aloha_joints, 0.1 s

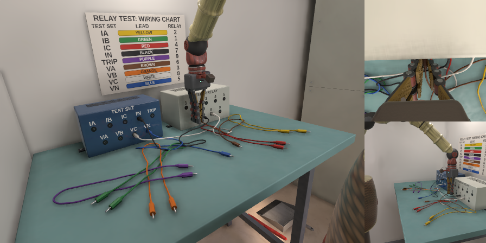R joints 14 41 26 65 0 46 -9, 720 -174 56, 1 0 -100, -9 -100 0, 11. Torso joints 300. Base. Camera 138 338 309, 76 -56 -32, -61 -79 -7
[0.250, 0.720, 0.454, 1.143, 0.006, 0.808, -0.164, 0.08, 0.300, 0.000, 0.000, 0.000]

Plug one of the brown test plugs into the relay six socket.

[0.249, 0.739, 0.444, 1.122, 0.006, 0.819, -0.163, 0.00, 0.300, 0.000, 0.000, 0.000]
